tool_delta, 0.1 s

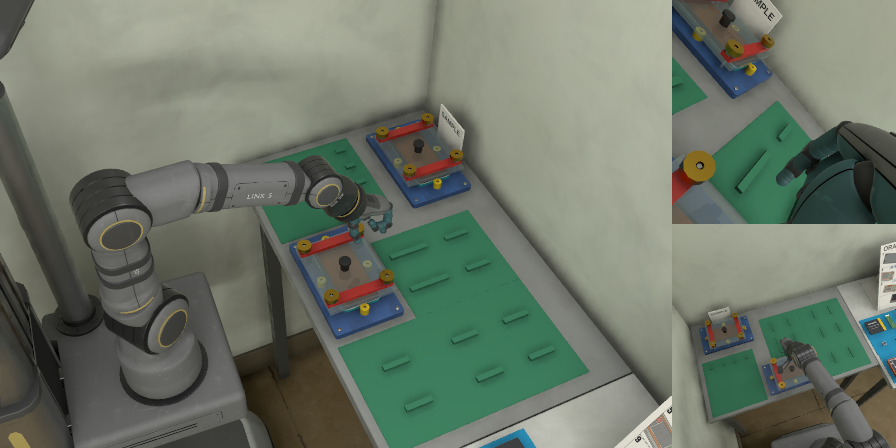R 59 1024 888, 0 100 0, 89 0 46, 23, tips 13 15 104, 13 64 105, 5 36 62. Base. Camera 1923, 0 75 66, 100 0 0

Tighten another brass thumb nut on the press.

R543502514500500458499t500500500i500500500m500500500 B500500500
